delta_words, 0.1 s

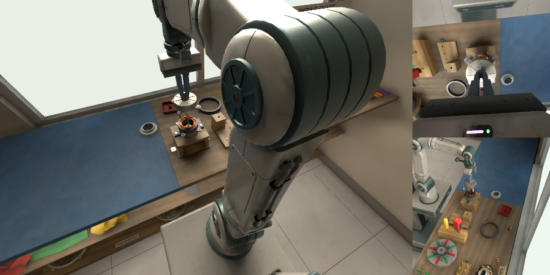R -73 300 448, 1 100 0, -91 1 -41, 7. Camera 576, 0 76 65, 100 0 0

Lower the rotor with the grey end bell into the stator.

R down 12 tipaway 0 close 7
